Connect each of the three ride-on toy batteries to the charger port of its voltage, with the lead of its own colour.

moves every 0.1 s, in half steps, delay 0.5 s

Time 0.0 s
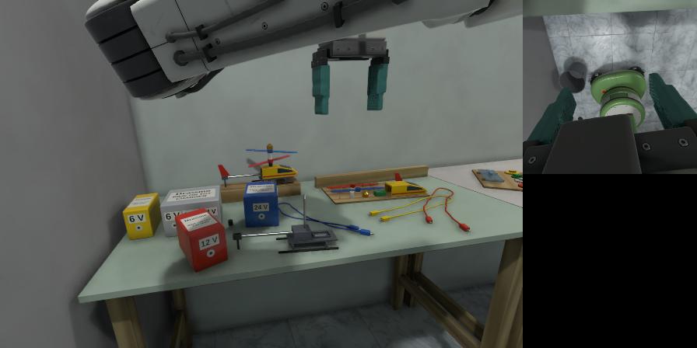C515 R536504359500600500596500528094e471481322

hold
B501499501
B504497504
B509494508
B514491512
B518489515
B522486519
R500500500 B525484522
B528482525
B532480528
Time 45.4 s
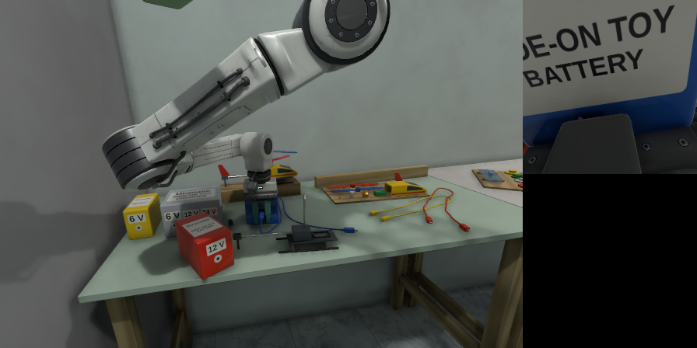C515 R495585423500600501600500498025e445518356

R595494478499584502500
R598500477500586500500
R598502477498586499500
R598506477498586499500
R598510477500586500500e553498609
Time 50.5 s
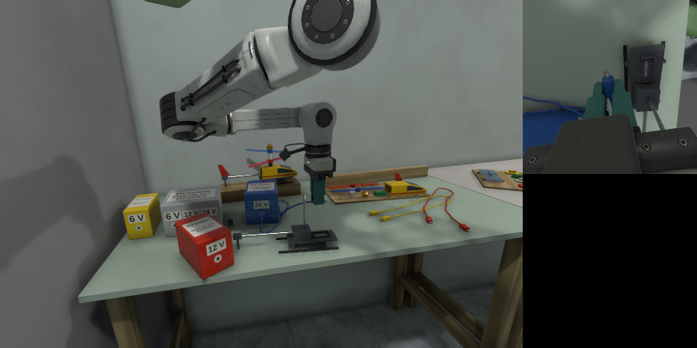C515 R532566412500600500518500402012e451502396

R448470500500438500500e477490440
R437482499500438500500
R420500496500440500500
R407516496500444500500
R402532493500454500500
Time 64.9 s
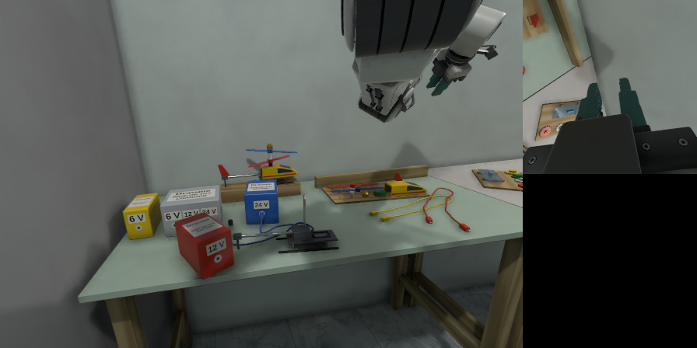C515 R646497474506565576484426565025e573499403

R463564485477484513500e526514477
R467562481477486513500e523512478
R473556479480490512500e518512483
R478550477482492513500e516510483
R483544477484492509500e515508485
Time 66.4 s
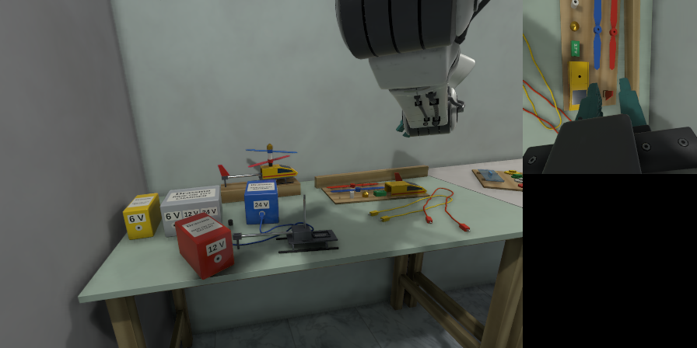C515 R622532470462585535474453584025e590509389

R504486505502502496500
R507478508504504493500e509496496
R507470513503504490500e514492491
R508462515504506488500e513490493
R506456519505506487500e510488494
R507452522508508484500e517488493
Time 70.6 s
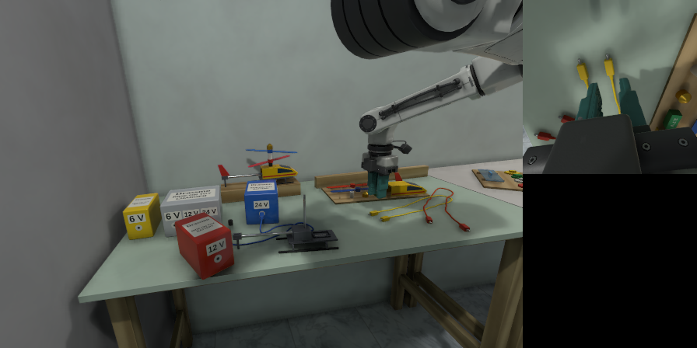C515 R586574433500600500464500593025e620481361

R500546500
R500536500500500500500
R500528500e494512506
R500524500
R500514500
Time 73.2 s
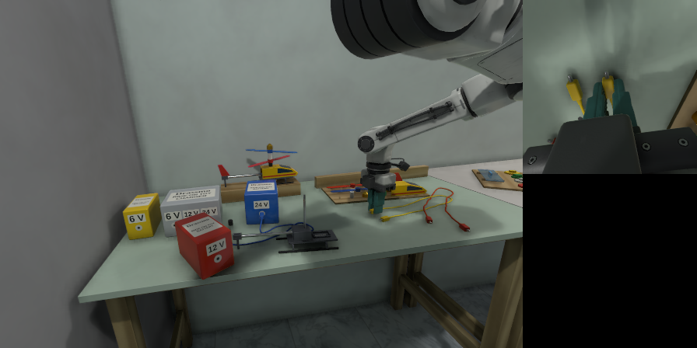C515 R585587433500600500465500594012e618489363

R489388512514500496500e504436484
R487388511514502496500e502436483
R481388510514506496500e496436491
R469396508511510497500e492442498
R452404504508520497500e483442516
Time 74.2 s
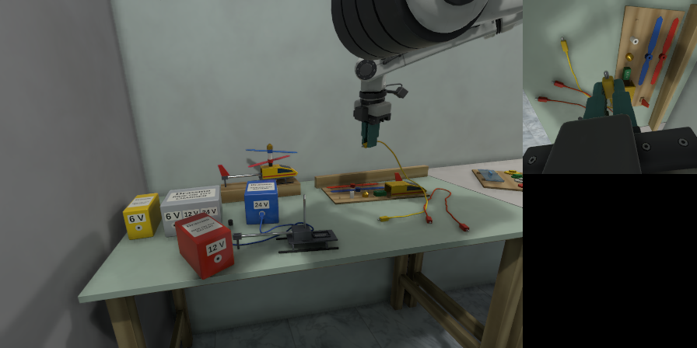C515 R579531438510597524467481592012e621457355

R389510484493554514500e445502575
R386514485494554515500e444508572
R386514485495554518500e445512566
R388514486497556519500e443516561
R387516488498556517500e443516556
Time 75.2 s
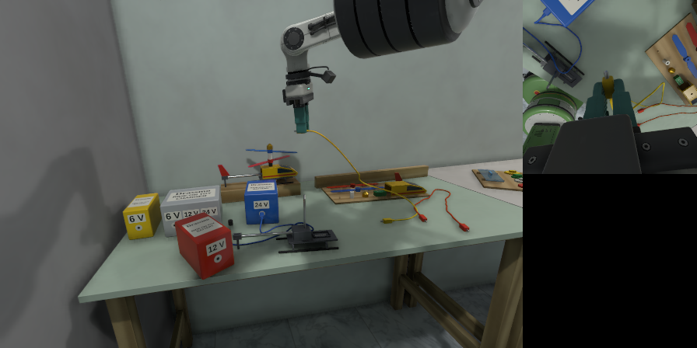C515 R525521433507599508552489585012e596448388

R400538472502536505500
R400542470500532504500
R407548467498526504500
R409552463496522503500e413540529
R412556461497518501500e409536522
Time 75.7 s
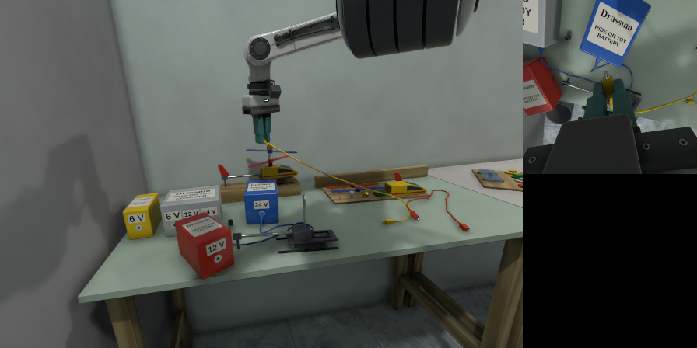C515 R496527429498600508585497553012e579452402

R415558460496514500500e407542517
R416560458494512499500e410546511
R418560459492510498500e410550507
R424556460494510499500e417548499
R433550465496510500500e426542495
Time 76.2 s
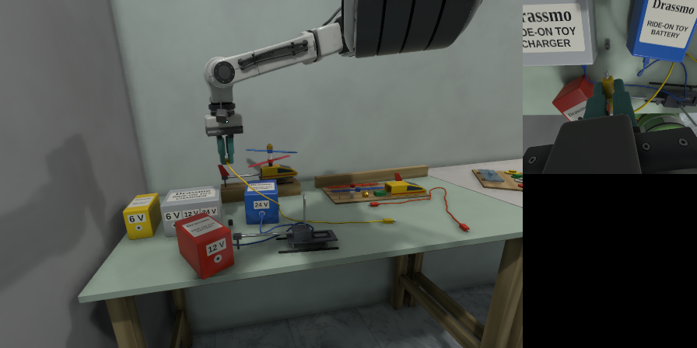C515 R470539421497600508596500528012e555462412

R450536474496506500500e445532493
R470522484497504501500e471516496
R488508493e488510498
Re496500500
hold
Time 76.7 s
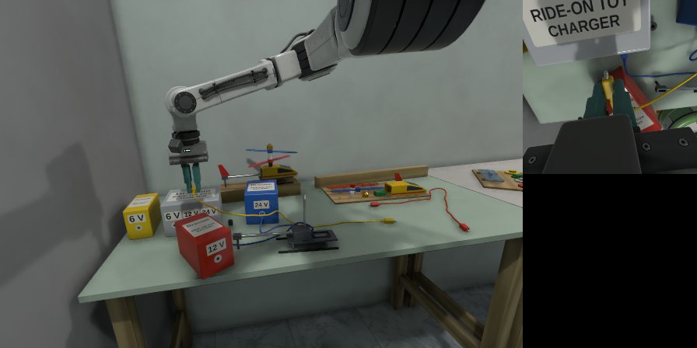C515 R447555410500600502599500517012e531474415

hold
R500498500
hold
hold
hold
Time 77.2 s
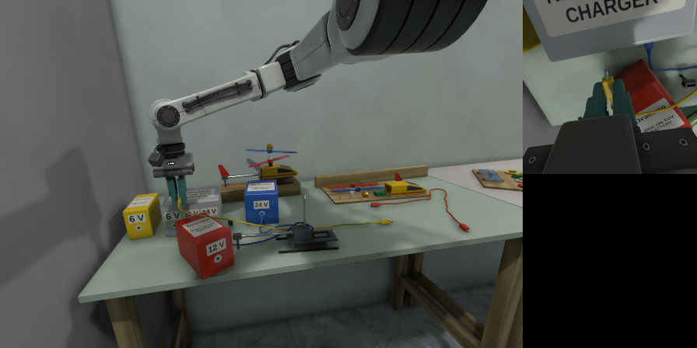C515 R440560406500600500599500513012e523478414

hold
hold
hold
hold
R496512500
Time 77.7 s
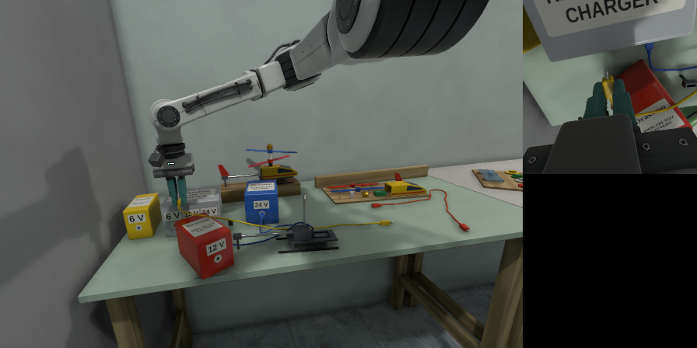C515 R440561406499600500599500513012e523478414

R489526499
R480546499
R473562499
R471568498
R473564499e463540485
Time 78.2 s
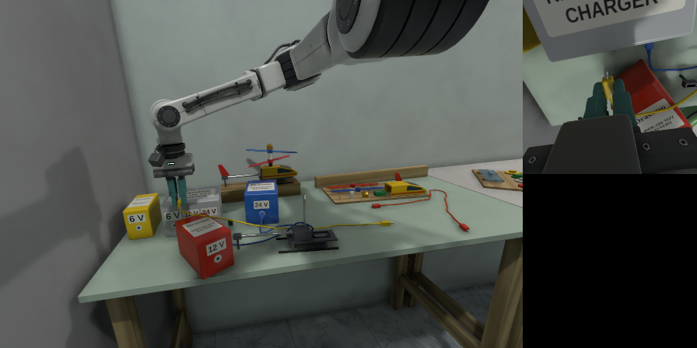C515 R440561406499600500599500513012e523478414

R481548501e473526488
R488530505
R491518509500500500500
R493512510
R496504512
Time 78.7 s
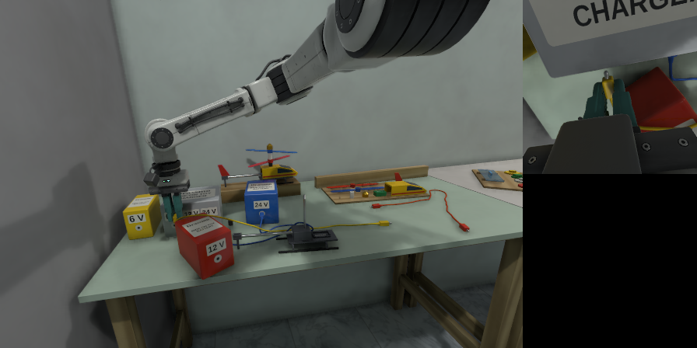C515 R434573406500600500599500513012e516488412

R499500511
R500498509
R498498508
R498498517
R497500523
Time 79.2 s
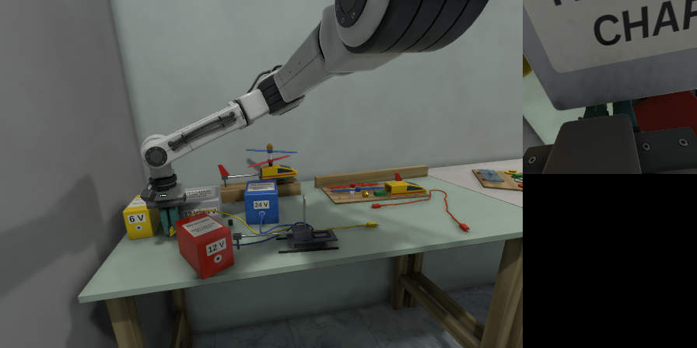C515 R431582408500600500599500514012e511492410

R497500523
hold
hold
R499500502
R499500497
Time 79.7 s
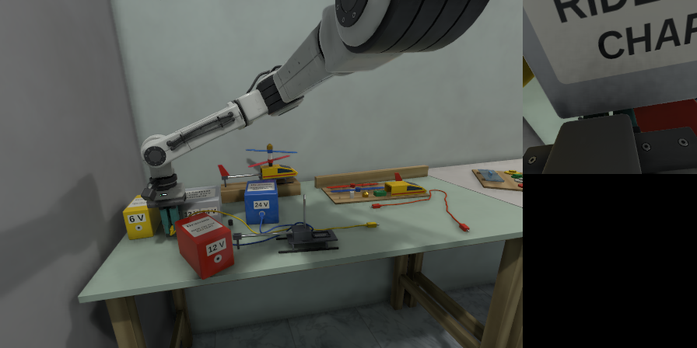C515 R430582409501600499599500514012e511493409

hold
hold
hold
hold
hold
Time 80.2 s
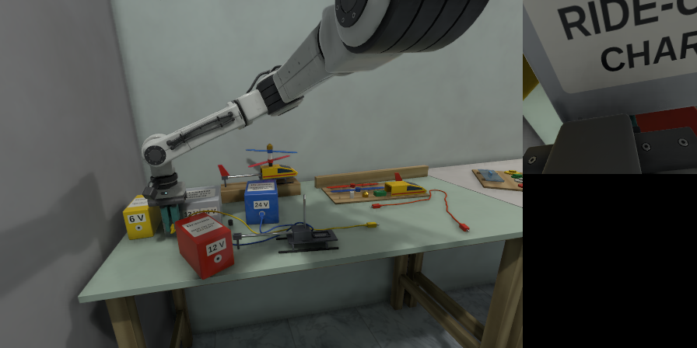C515 R430582411500600500599500513012e511493410

R500500500500500500513
hold
hold
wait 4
R501486498
R502468496
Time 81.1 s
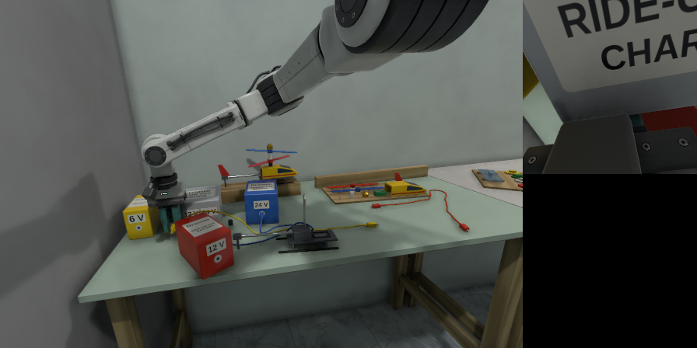C515 R430582411500600500599500513025e511493410

R500440496e506458510
R506420497500498500500
R535422498500486500500
R570440501500474500500
R596468503498464499500e593466517
R608488505498458499500e604472512
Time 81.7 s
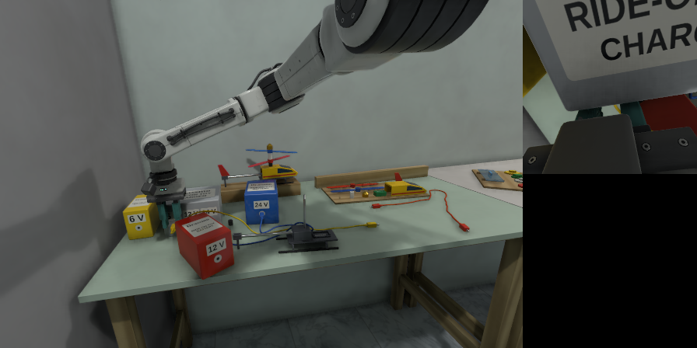C515 R430577410500600500599500513025e512491410

R615500504500454500500e605478506
R616502503500454500500e609480499
R614498503498456499500e603474493
R614500503498456499500
R615500504501454498500
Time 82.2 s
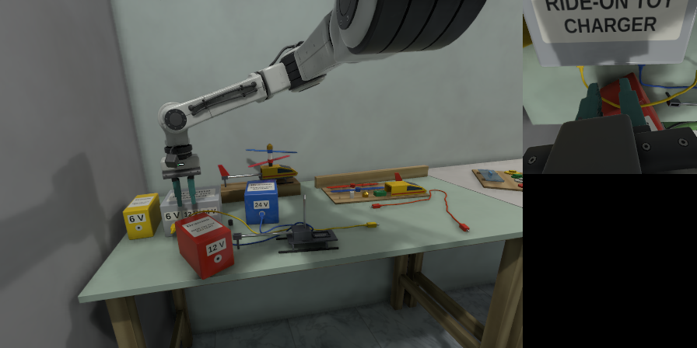C515 R446562411500600500594500534025e526479414

R615500504501454498500
R614500503498456499500e599464466
R614500503498456499500
R614500503500456500500
R614500503500454500500
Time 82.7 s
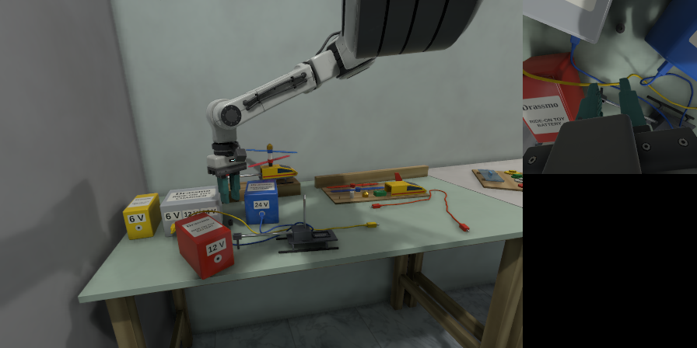C515 R477562411499600500572501569025e554473413

R614498502500454500500
R615498500501456498500e576456438
R615500497501456498500e565454437
R614500494500454500500e563460432
R615500493500454500500e574484419
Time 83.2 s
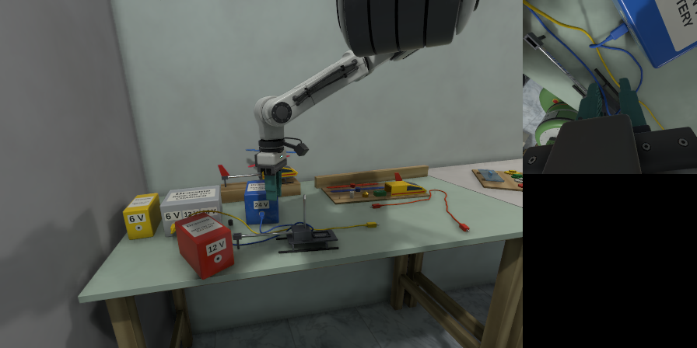C515 R507563412499600500538500592025e581465403

R616500491500454500500e577504410
R614500490498454499500e567504411
R615498493501454498500e556500412
R615500493501456498500e547498414
R615500493500456500500e544502412
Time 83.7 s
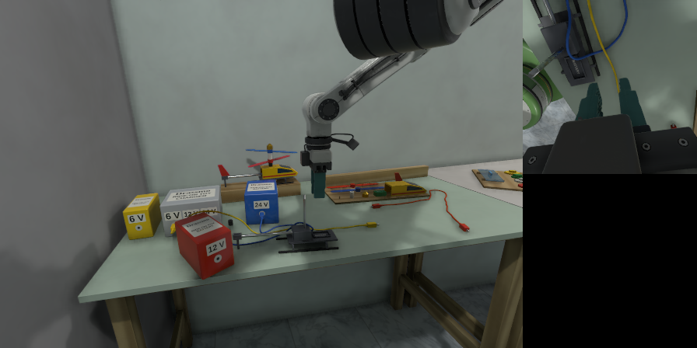C515 R538562412499600500497500600025e601454386

R613500492500454500500e533502420
R614502490501454498500e522490432
R614506490501454498500e520500436
R613510492500454500500e521516439
R612520493500454500500e515522454
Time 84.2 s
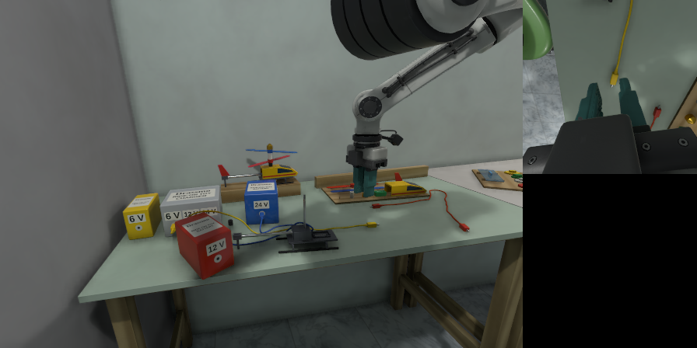C515 R568562409500600500458500591025e618454362

R610528493500452500500
R608532492500452500500
R606534492501454498500
R597534492501458498500
R585530493501464498500
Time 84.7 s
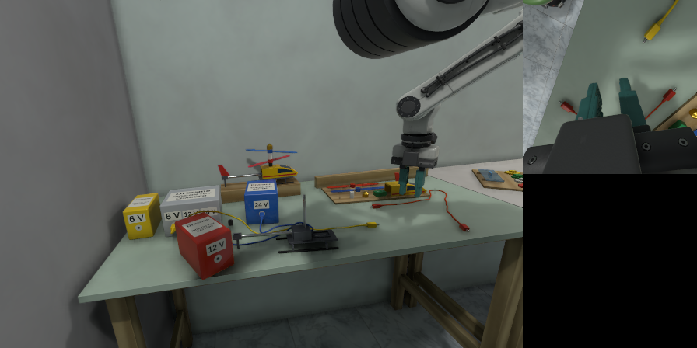C515 R599564407499600500424500566025e625455343

R564522495500474500500
R538514497500484500500
R516506499501492498500
hold
hold
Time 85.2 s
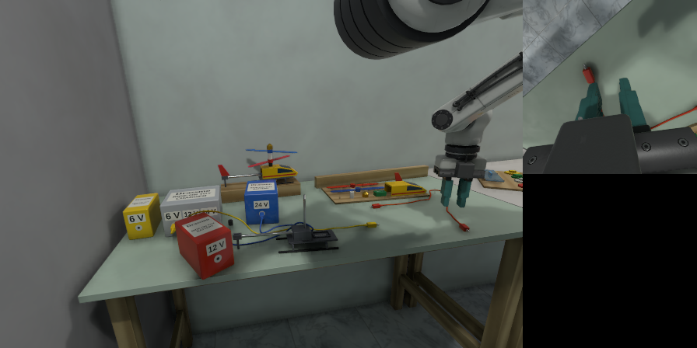C515 R626573405500600500405500530025e627461337

R500498500
hold
hold
R500512500
R499524502500502500500e502526501
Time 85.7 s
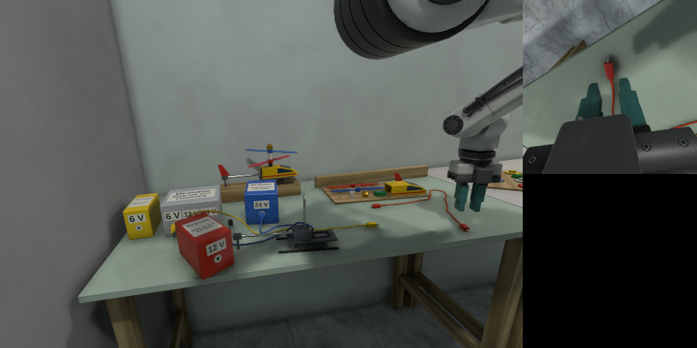C515 R633576404500600500402500520025e628465336

R499536502e503546499
R501540503500502500500e504548497
R500540500
R500534500500502500500
R498530499
R500520500
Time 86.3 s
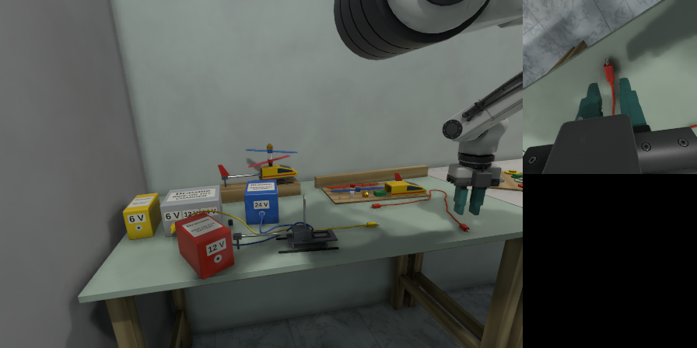C515 R633579404500600500402500521025e628467336

R500512500
hold
hold
hold
R500498500500500500475
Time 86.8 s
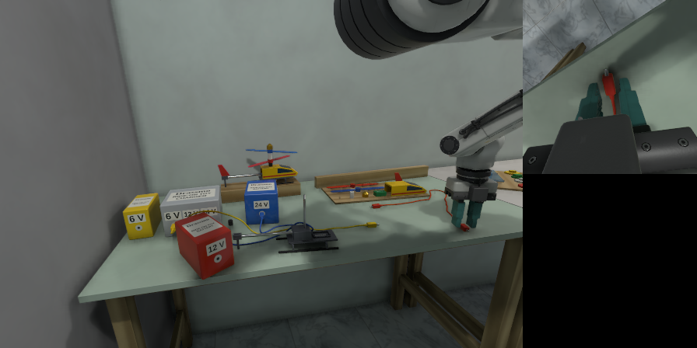C515 R633589404500600500403500522025e628477336

hold
hold
hold
hold
hold
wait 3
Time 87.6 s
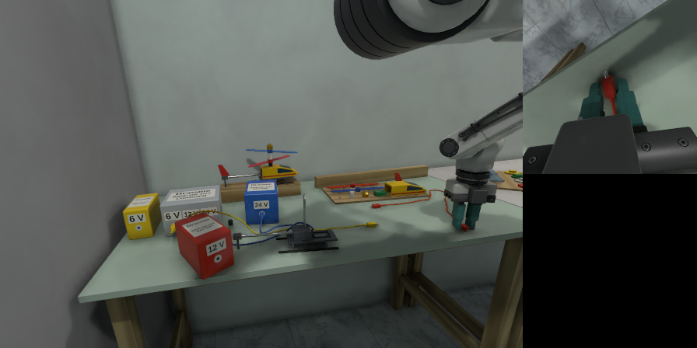C515 R633589404500600500403500522016e628478337

hold
R498486499
R495470502501502498500
R483446507505506498500
R467424515510508498500
R455400521514512496500e501430473
R446386526516514495500e497422471
R441380526519516494500e494424469
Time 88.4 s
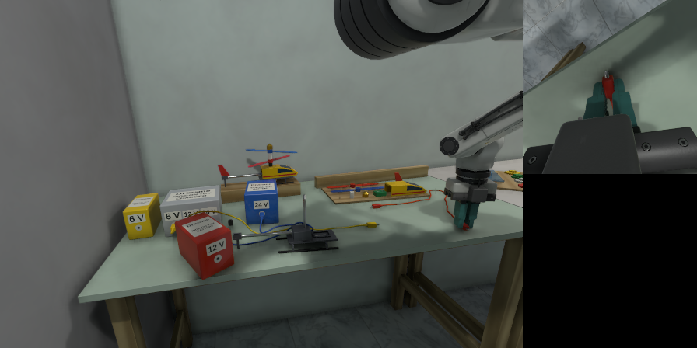C515 R633588404500600500403500523012e628477336

R440380525519516494500e490430477
R440378527519516494500e486428479
R440378527517514493500e485436485
R435382525514516494500e490464488
R428386525514520496500e496488498
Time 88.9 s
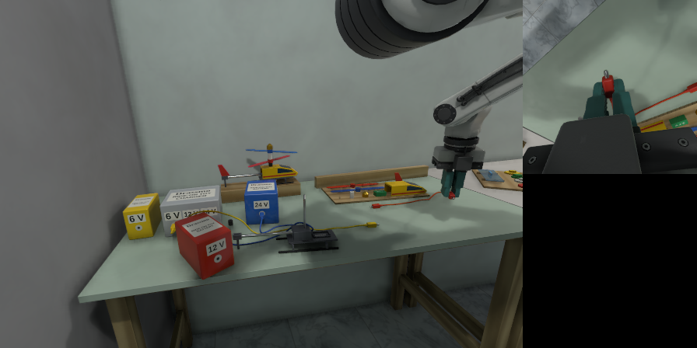C515 R623563409505599511405501532012e628462330

R417398524511524497500e496492520
R405410522507526499500e495500547
R388430520503532504500e489494576
R378448517498536508500e485504601
R368470514493538512500e475504616
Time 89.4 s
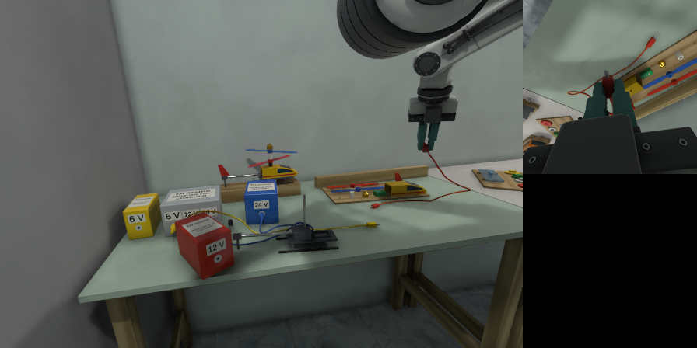C515 R606531416514596526411500546012e625446325

R364486510492538516500e463494618
R360496508492538519500e451488614
R360502508493540521500e448494608
R358504509494540524500e442500601
R357502510496538525500e439504594
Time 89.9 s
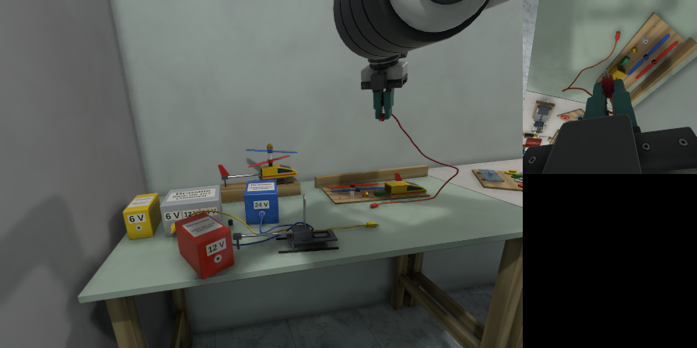C515 R577512422519595524428497569012e623445340

R358504511497538523500e435506590
R360504512500538522500e431508584
R358504511501538523500e428512577
R358502511503538524500e424512571
R360500512506538523500
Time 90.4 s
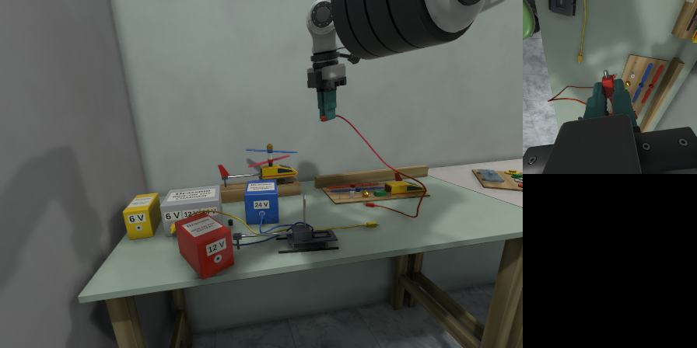C515 R540511424508599513458491590012e610443369

R360502512507538522500
R361508510508542520500
R363518507507546517500e391514556
R369532496505550512500e375516552
R376546487503556508500e368524545
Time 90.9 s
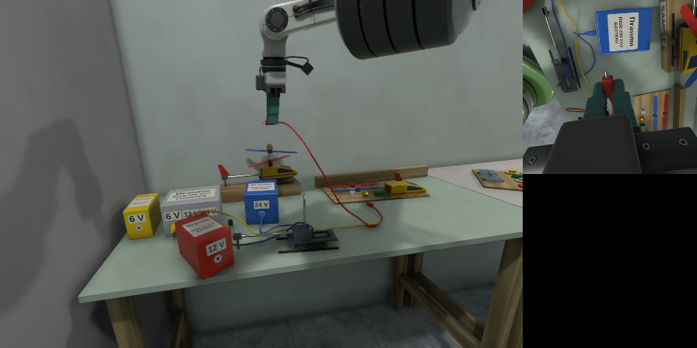C515 R502512427492599513494486599012e591445392

R390564473498562504500e365538537
R402580462491568500500e366546527
R417594452485570499500
R428600444480570499500
R436602441478568500500e405580500
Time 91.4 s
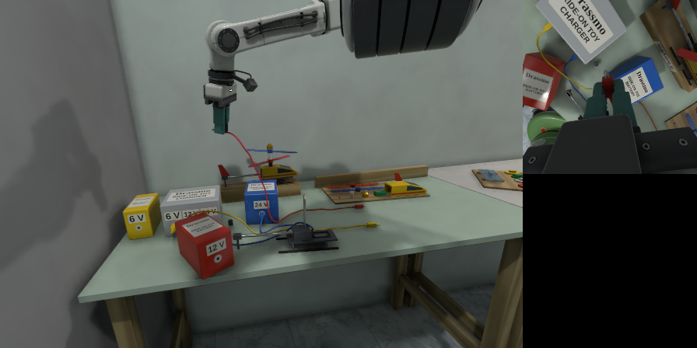C515 R466518428486596523537483592012e563449408

R439600441478566502500e421576495
R447586447482556504500e438572490
R454568458486546506500e460558490
R469546472490532506500
R483528482494520503500
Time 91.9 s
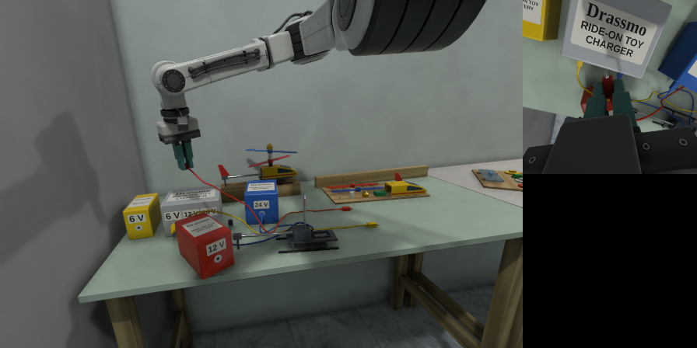C515 R442541416500599515584492554012e529464414

R491510491
hold
hold
R502498501
hold
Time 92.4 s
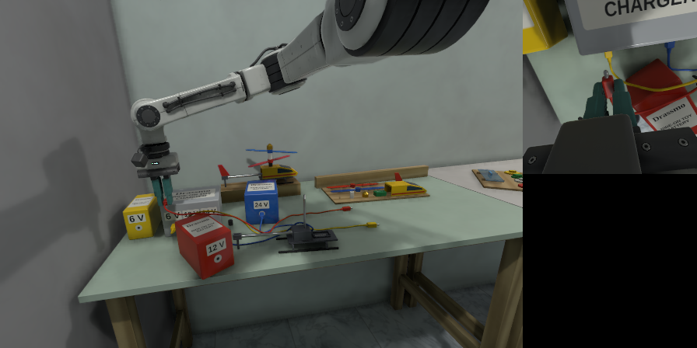C515 R430560405500600501599500516012e514480412

hold
hold
R502498501
hold
R500498500
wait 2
R506508501
R514518503
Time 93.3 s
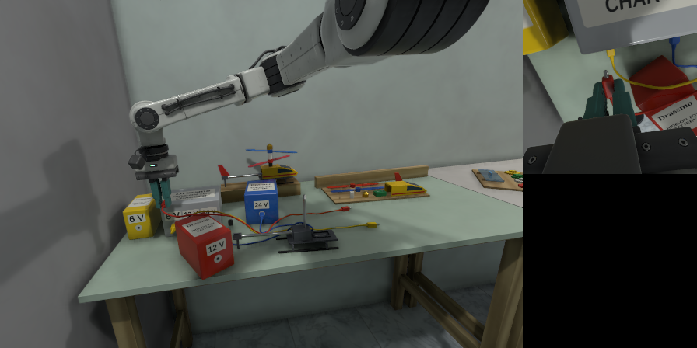C515 R430561405500600501599500514012e513482412

R526534507
R533548511
R536556512e530524502
R537556511
R533548511
R529542509
R520528508
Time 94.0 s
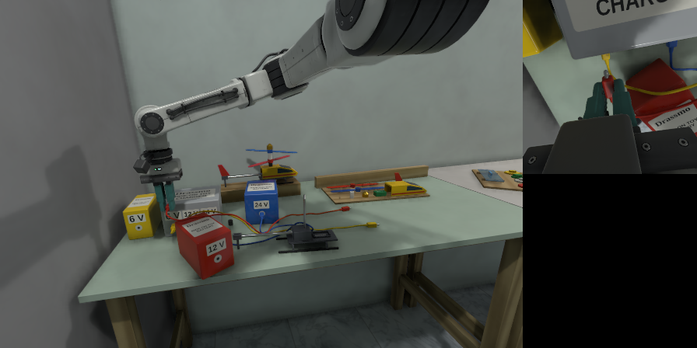C515 R433565405500600501599500514012e516484412

R512520507
R508514506
R504508509
R502504510
R498500508
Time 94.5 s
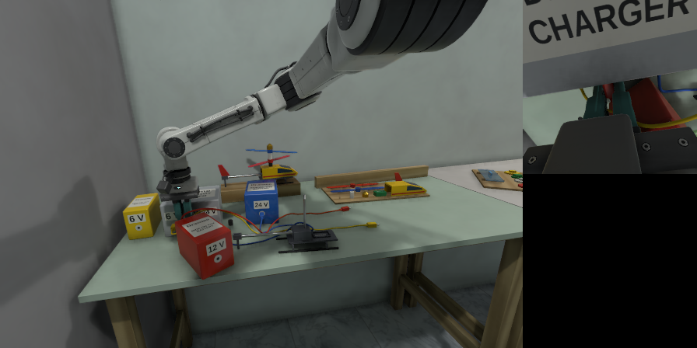C515 R441578408500600500599500514012e523491412

R499498506
R498498508
R498498517
R497498523
R496500525
